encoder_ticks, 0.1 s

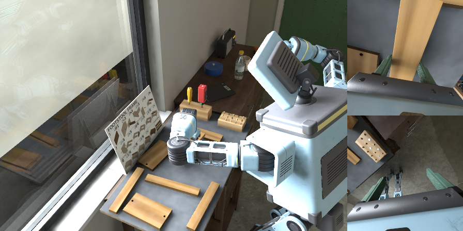R joints 124 60 -86 112 105 -104 54, 418 -302 1138, -1 0 -100, 0 -100 0, 110. L joints 100 43 -94 96 83 -81 -18, 503 228 908, -1 0 -100, -95 -31 1, 64. Torso joints 471. Base. Camera -410 1015 2078, 62 -47 -62, -62 -78 -4
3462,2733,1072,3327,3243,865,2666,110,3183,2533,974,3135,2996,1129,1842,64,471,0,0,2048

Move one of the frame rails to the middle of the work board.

3464,2734,1072,3328,3243,864,2667,110,3173,2526,971,3065,2995,1147,1780,54,470,0,0,2048
